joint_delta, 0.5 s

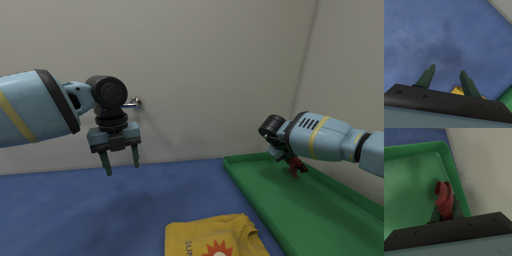R joints 145 36 -113 57 -112 94 23, 695 -490 70, 9 -65 -76, -11 -76 64, 17. L joints 151 22 -94 71 104 -98 -110, 627 134 149, 9 0 -100, 35 -94 3, 60. Torso joints 213. Base. Head -8 18. Camera 266 -13 375, 94 -13 -31, -14 -99 0

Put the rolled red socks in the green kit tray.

R490498497504496496501496 B500500500
